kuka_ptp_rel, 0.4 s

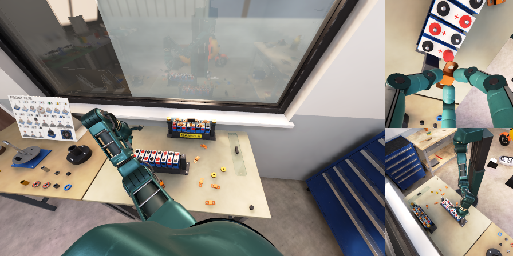R joints -79 53 76 -26 -108 -140, 215 521 1032, -13 -7 -99, -89 -43 15, 17, tips 0 -18 152, 14 8 153, -13 8 151. Torso joints 675. Base. Head 34 46. Camera 97 46 1571, 57 39 -72, 56 -83 0

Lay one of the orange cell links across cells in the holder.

PTP_REL {A1 4.34, A2 -2.44, A3 0.55, A4 3.32, A5 4.74, A6 -4.09}
GRIP(2.1)
SET_thumb({thumb_x 1.0, thumb_y -1.0, thumb_z 0.6})
SET_index({index_x 3.0, index_y 2.0, index_z 1.0})
SET_middle({middle_x -5.0, middle_y 3.0, middle_z 2.0})
